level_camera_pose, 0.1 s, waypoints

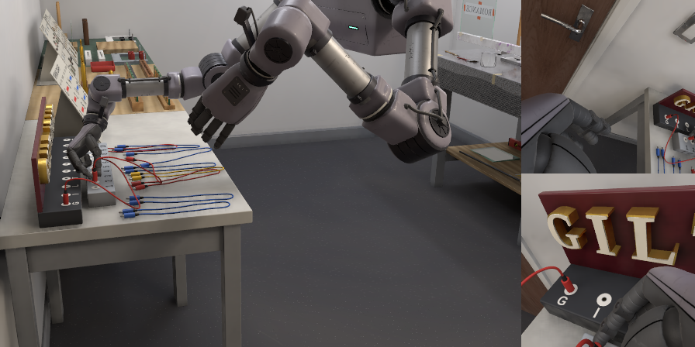R -430 572 1600, 46 72 -52, -87 24 -43, 0, tips 12 35 125, 21 57 126, 5 44 68, -12 41 60, -27 39 54. L -70 280 1151, -9 46 88, 75 -55 36, 96, tips 15 12 123, 26 -105 124, 5 -106 125, -16 -106 122, -40 -102 103. Base. Camera 648, 0 34 94, 100 0 0
R392643650546572448413524457000t500500500i500500500m500500500r500500500l500500500 L483570538491546588575445536096t500500500i500500500m500500500r500500500l500500500 B500500500

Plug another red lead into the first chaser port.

R393645650548572450414527457000t502507498i500492497m500500498r500501498l500500499 L483570538491546588576446536096
